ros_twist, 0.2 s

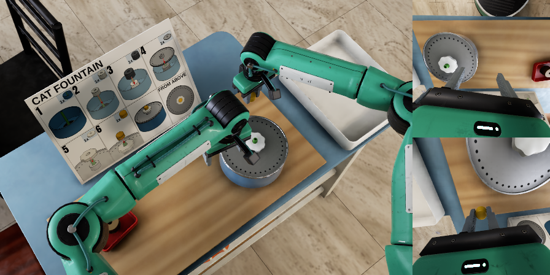R 713 -270 908, 0 0 -100, -20 98 0, 25. L 560 -103 990, 0 0 -100, 0 100 0, 77. Base. Camera 167 135 2045, 39 -19 -90, -44 -90 0

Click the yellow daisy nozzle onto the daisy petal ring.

right_twist: {linear: {x: -0.166, y: 0.080, z: 0.112}, angular: {x: -0.02, y: 0.03, z: -0.26}}
right_gripper: {position: 0.000}
left_twist: {linear: {x: -0.041, y: 0.218, z: -0.002}, angular: {x: 0.00, y: 0.00, z: 0.00}}
left_gripper: {position: 0.077}
cmd_vel: {linear: {x: 0.000, y: 0.000}, angular: {z: 0.00}}
